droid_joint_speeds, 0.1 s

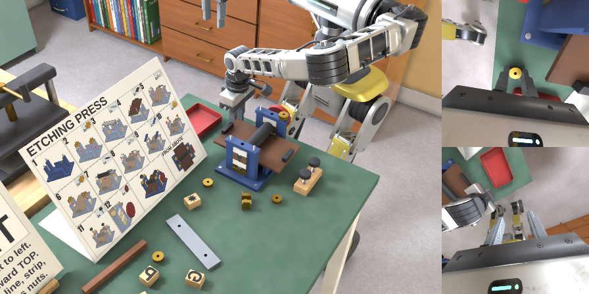R joints 131 49 -102 118 -57 95 -112, 335 -176 1122, 0 0 -100, -1 -100 0, 48. L joints 95 3 -113 96 -87 67 16, 360 -48 858, 0 0 -100, 97 24 0, 25. Torso joints 407. Base. Camera 1111 743 1761, -48 -55 -68, -75 66 0

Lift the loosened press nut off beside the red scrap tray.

[-0.01, 0.00, 0.00, -0.01, 0.00, 0.00, -0.01, 0.56, -0.03, -0.01, -0.02, -0.03, -0.02, -0.02, -0.01, 1.00, -0.001, 0.000, 0.000, 0.00]
